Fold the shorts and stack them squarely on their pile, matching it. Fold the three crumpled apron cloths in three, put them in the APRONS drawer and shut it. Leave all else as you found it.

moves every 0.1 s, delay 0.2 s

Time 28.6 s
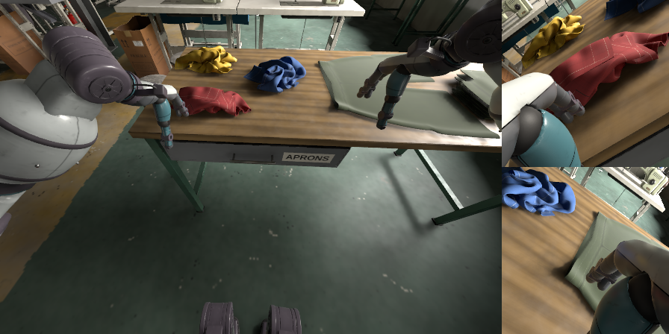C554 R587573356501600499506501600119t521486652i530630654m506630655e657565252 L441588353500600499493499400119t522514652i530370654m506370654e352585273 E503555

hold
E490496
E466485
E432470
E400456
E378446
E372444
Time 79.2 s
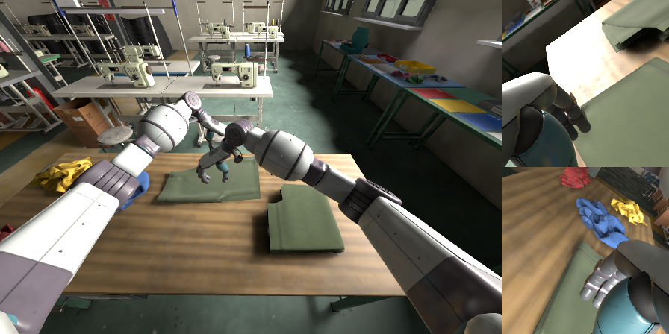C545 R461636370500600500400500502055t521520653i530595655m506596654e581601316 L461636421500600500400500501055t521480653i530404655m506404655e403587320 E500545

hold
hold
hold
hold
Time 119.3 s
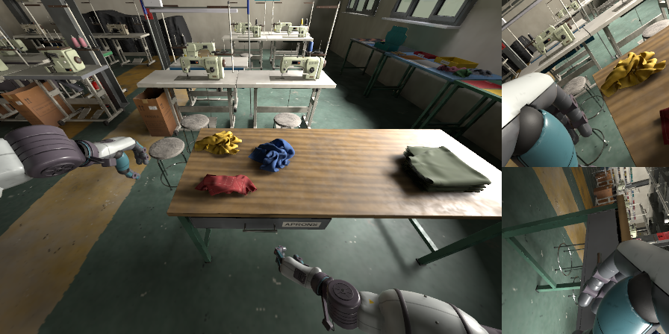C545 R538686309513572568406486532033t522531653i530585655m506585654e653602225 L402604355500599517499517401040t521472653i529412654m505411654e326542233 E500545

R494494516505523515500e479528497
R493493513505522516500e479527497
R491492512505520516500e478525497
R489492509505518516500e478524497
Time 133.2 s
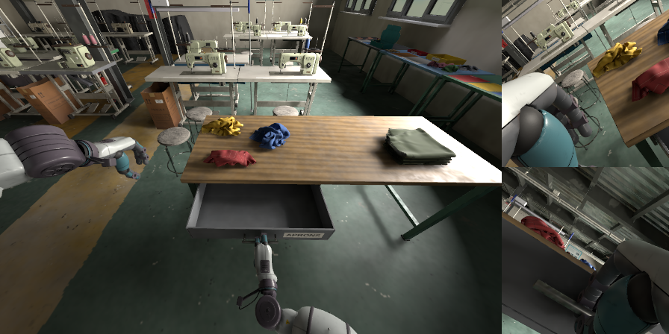C545 R509690324501564577501423564000t522549651i531565654m507564653e609645216 L402604355500599517499517401040t521472653i529412654m505411654e326542233 E500545

R501498491e504498499
R501498491
R501498491
R501498491
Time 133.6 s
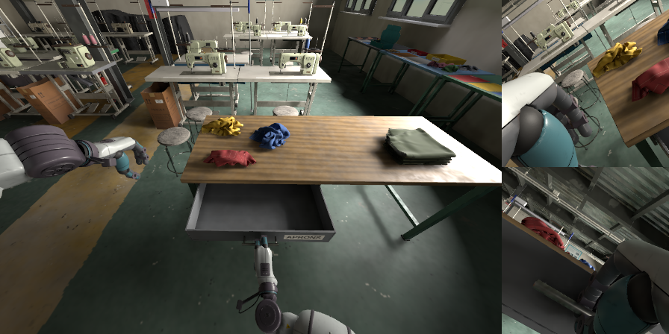C545 R509690321501564577501423564000t522549651i531565654m507564653e609645215 L402604355500599517499517401040t521472653i529412654m505411654e326542233 E500545

R501498491
R501498491
R501498490
R501498490
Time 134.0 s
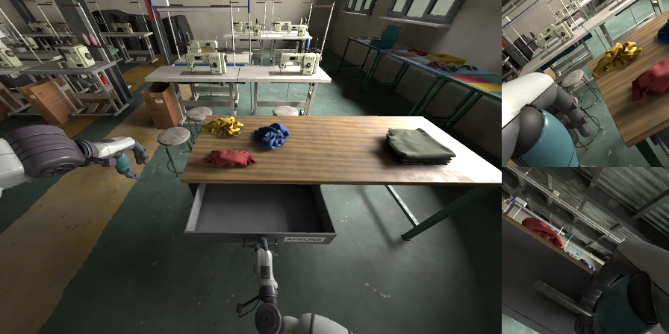C545 R509690319501564577501423564000t522549651i531565654m507564653e610644214 L402604355500599517499517401040t521472653i529412654m505411654e326542232 E500545

R501498491
R501498491
R501498491
R501498491
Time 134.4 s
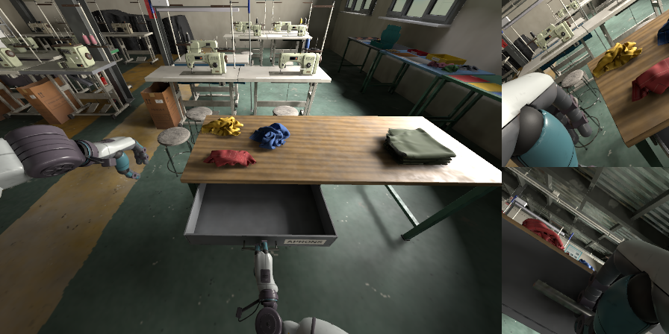C545 R509690316501564577501423564000t522549651i531565654m507564653e610644212 L402604355500599517499517401040t521472653i529412654m505411654e326542232 E500545

R501498491
R501498490
R501498490
R501498491
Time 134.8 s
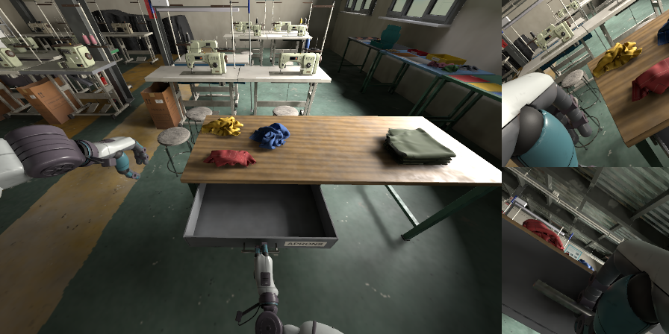C545 R509690314501564577502423564000t522549651i531565654m507564653e610644211 L402604355500599517499517401040t521472653i529412654m505411654e326542232 E500545

R501498491
R501498491
R501498492
hold
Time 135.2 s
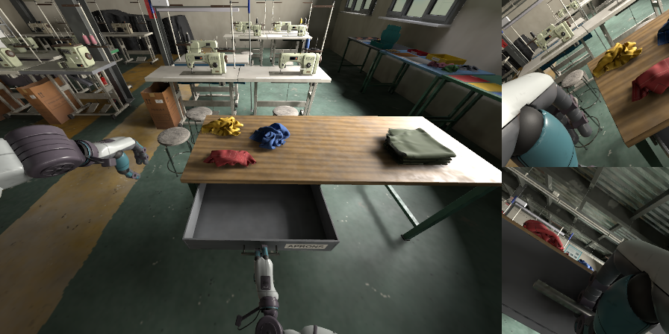C545 R509690311501564577502423564000t522549651i531565654m507564653e610644209 L402604355500599517499517401040t521472653i529412654m505411654e326542232 E500545

hold
hold
R500500500500500500500
hold
hold
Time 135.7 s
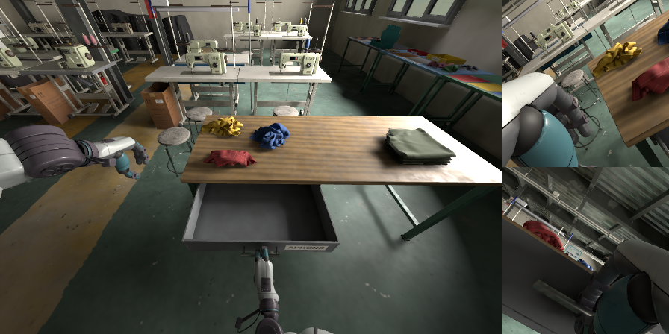C545 R509690310501564577502423564000t522549651i531565654m507564652e611643208 L402604355500599517499517401040t521472653i529412654m505411654e326542232 E500545

Rt504530487i498479490
R500500500
hold
Rt504530486i498478489
Rt504528486m500495497
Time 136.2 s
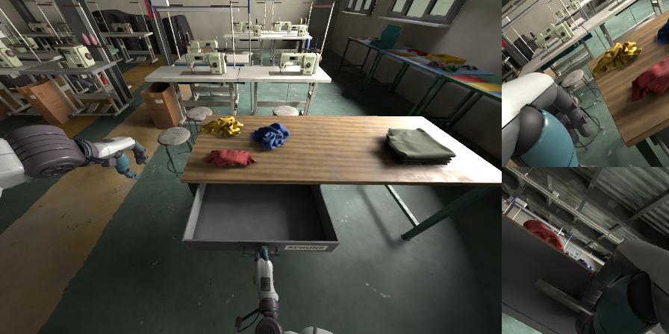C545 R508691311501564577502423564000t522551651i530564653m507562651e610644209 L402604355500599517499517401040t521472653i529412654m505411654e326542233 E500545

Rt503524489i498482492m500495498
Rt501509496i499494497m500498499
Rt499498499i500502500m500501500
Rt499497499i499503500
Ri500503501m500502500
hold
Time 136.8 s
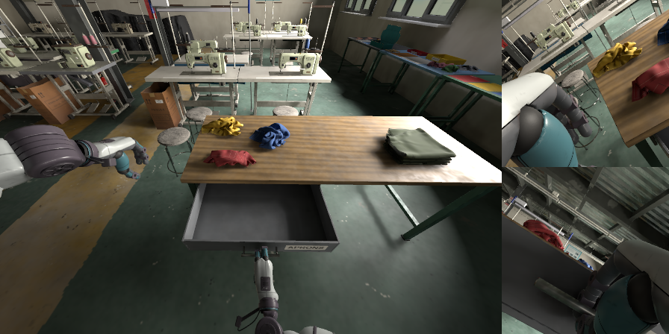C545 R508691311501564577502423564000t522549651i531565653m507562651e610644209 L402604355500599517499517401040t521472653i529412654m505411654e326542233 E500545

Rt500499500i500503500m500503500
Rt500494501i500507500m500509501
Rt500488502i499512500m500515501
Rt500487502i499513501m500516502
Rm499510502
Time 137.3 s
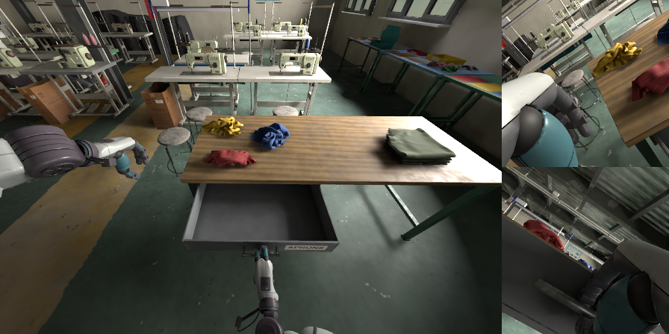C545 R508690311501564577502423564002t521546651i531569654m507567652e610644209 L402604355500599517499517401040t521472653i529412654m505411654e326542233 E500545

Rt500497501m499508503
Rm499507503
Rm499507503
Rm499507502
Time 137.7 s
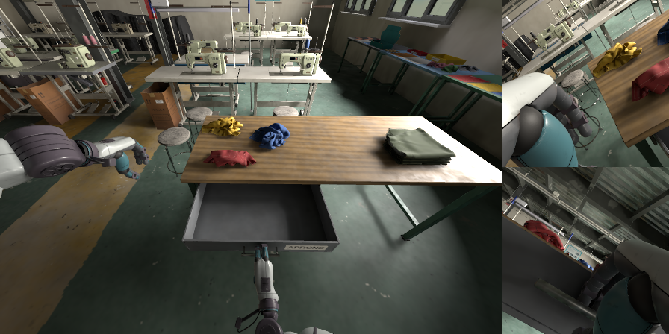C545 R508691311501564577502423564026t521534653i530582655m506579653e610644209 L402604355500599517499517401040t521472653i529412654m505411654e326542233 E500545

Rm499507502
hold
Rm500506501
R501496496
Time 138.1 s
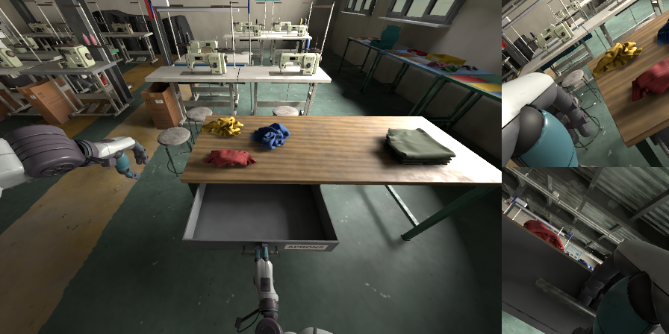C545 R508691311501564577502423564027t521534653i530582655m505582655e610644209 L402604355500599517499517401040t521472653i529412654m505411654e326542233 E500545

R501490486
R501484481498500500500m500501500
R501479482497500500500m500497499
R504472491494500499500m500496499
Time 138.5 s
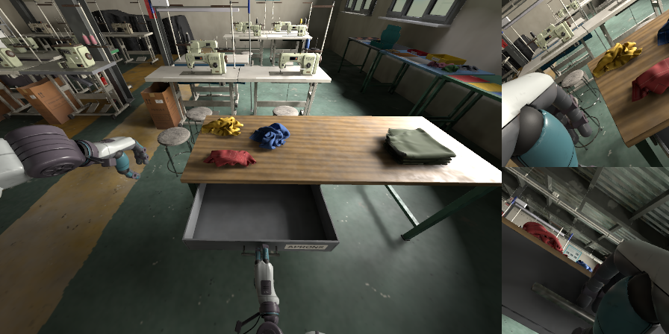C545 R509688307501565576501424565030t521534653i530582655m505587656e611643207 L402604355500599517499517401040t521472653i529412654m505411654e326542233 E500545

R508465500489500499500e517489500
R513458509485499500500m500498500e521487508
R517455513484499500500e522487514
R519459514484499500500e521487518
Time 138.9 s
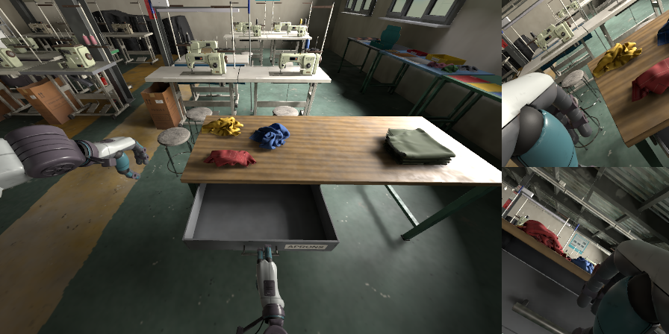C545 R512674305501575566501434575028t521534653i530582655m505583655e618638205 L402604355500599517499517401040t521472653i529412654m505411654e326542233 E500545

R520463515486499500500e520487522
R521468516488499500500e520485523
R522474518491498500500e522483523
R524477522494498500500e524480524
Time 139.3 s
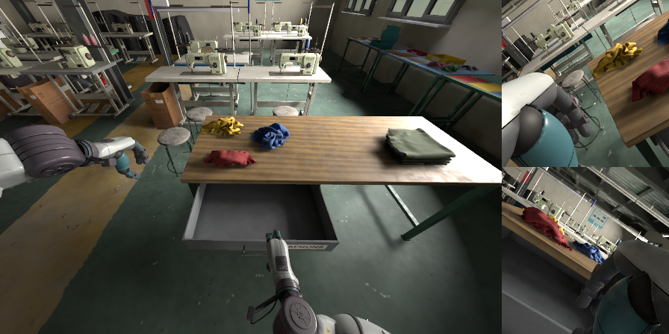C545 R520659310500587549499451587028t521534653i530582655m505582655e627633213 L402604355500599517499517401040t521472653i529412654m505411654e326542233 E500545

R526480526495498499500e525477525
R528480529495498499500e526473526
R528481532495498500500e526470526
R529484533495498500500e526469525
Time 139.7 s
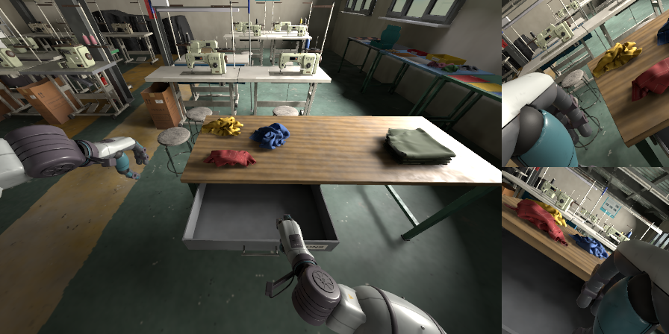C545 R529651318499590543497457590028t521534653i530582655m505582655e635626221 L402604355500599517499517401040t521472653i529412654m505411654e326542233 E500545

R530484534495498500500e525467523
R530484533495498500500e524465520
R530484533495498500500e522465518
R530485532496498500500e520465515
